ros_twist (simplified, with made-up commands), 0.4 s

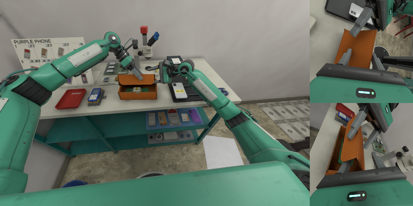R 659 -37 124, 39 82 -42, 73 0 69, 64. L 652 20 134, -21 -58 -79, -97 0 26, 62. Base. Camera 133 -9 470, 67 -7 -74, -10 -99 0

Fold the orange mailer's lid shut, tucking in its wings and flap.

right_twist: {linear: {x: -0.059, y: -0.037, z: -0.017}, angular: {x: 0.00, y: 0.00, z: 0.00}}
right_gripper: {position: 0.064}
left_twist: {linear: {x: 0.000, y: 0.000, z: 0.000}, angular: {x: 0.00, y: 0.00, z: 0.00}}
left_gripper: {position: 0.060}
cmd_vel: {linear: {x: 0.000, y: 0.000}, angular: {z: 0.000}}
